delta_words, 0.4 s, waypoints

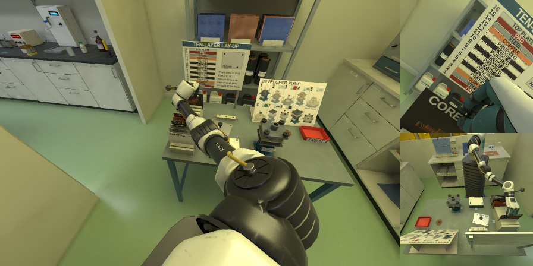R -56 487 822, 7 90 43, 15 -43 89, 0, tips 16 42 124, 22 52 125, 5 53 125, -13 55 122, -27 50 109. Base. Head -52 46. Camera 706, 0 72 69, 100 0 0

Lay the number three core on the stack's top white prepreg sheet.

R up 35 tipnear 7 ccw 3t504536479i497479490m500491495r501493497l499501501 B500500500
